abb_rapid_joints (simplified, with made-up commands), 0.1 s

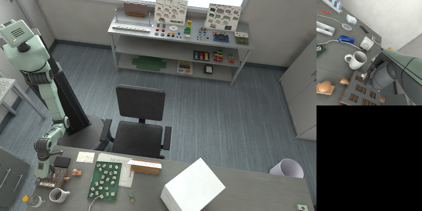R joints 25 15 121 -13 -102 15, 548 -247 152, 0 1 -100, 68 -73 0, 7, tips 19 38 149, 21 74 151, 8 54 77, -13 51 68. Torso joints 578. Base. Camera 1165 103 1500, -43 35 -84, 57 82 5
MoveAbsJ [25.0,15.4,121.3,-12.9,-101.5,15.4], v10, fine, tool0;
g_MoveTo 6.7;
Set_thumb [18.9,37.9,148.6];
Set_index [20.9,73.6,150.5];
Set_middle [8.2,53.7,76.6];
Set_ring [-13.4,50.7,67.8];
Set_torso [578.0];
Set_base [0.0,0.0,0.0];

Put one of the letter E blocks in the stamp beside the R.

MoveAbsJ [33.1,13.2,120.2,-7.7,-96.9,9.3], v400, fine, tool0;
g_MoveTo 0.0;
Set_thumb [20.2,50.9,145.0];
Set_index [23.0,59.5,146.4];
Set_middle [8.1,53.7,76.5];
Set_ring [-13.4,50.7,67.7];
